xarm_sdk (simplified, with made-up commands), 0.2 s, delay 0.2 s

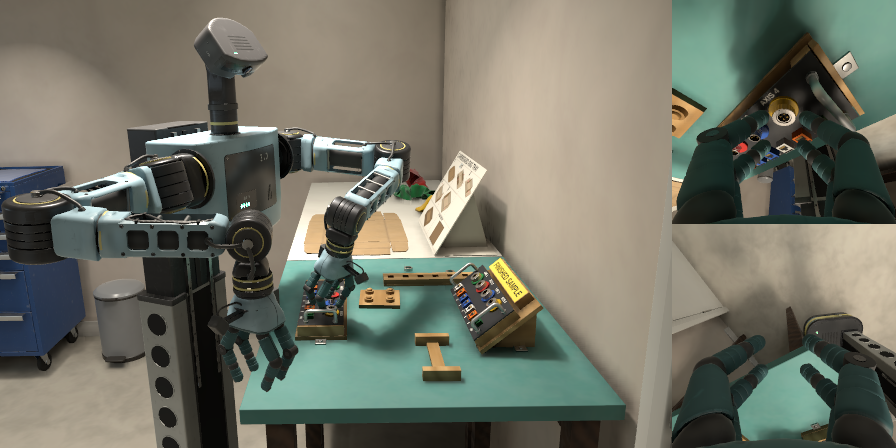R 364 -390 111, 0 0 -100, -99 11 0, 38, tips 18 -27 131, 19 27 131, -19 26 131, -19 -26 131. L 282 15 60, -30 12 -95, -36 -93 0, 30, tips 18 23 131, 19 -23 131, -19 -23 131, -19 23 131. Base. Camera 819 -1060 561, -41 87 -26, 91 42 -3
right.set_servo_cartesian([364.0, -390.2, 111.5, -180.0, 0.1, -96.3])
right.set_gripper_position(287)
right.move_thumb(18.3, -26.9, 130.7)
right.move_index(18.6, 27.1, 131.1)
right.move_middle(-18.6, 26.3, 130.7)
right.move_ring(-18.6, -26.5, 130.7)
left.set_servo_cartesian([281.7, 15.2, 60.1, -179.9, 18.7, -20.9])
left.set_gripper_position(230)
left.move_thumb(18.2, 23.2, 131.2)
left.move_index(18.6, -23.3, 131.3)
left.move_middle(-18.6, -22.9, 130.9)
left.move_ring(-18.6, 22.8, 131.1)
base.move(0.0, 0.0, 0.0)

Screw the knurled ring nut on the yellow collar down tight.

right.set_servo_cartesian([364.0, -390.1, 111.5, -180.0, 0.0, -96.3])
right.set_gripper_position(288)
right.move_index(18.6, 27.6, 131.1)
right.move_middle(-18.6, 26.6, 130.8)
right.move_ring(-18.6, -26.3, 130.8)
left.set_servo_cartesian([283.2, 1.3, 56.9, -179.7, 18.8, 33.1])
left.set_gripper_position(145)
left.move_thumb(18.2, 18.2, 131.2)
left.move_index(18.6, -17.3, 131.3)
left.move_middle(-18.6, -18.9, 130.9)
left.move_ring(-18.6, 17.8, 131.1)
